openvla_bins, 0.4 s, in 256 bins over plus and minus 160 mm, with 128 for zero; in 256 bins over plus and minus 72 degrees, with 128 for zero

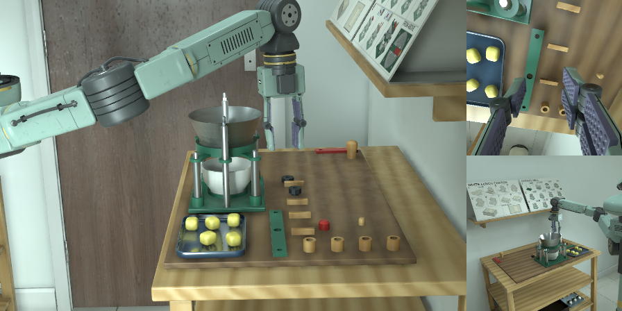R 102 -32 1488, 7 97 24, 98 -11 17, 42. Base. Camera 589, -3 -96 -29

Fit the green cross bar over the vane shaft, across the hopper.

119 194 124 133 143 135 90 128 128 128
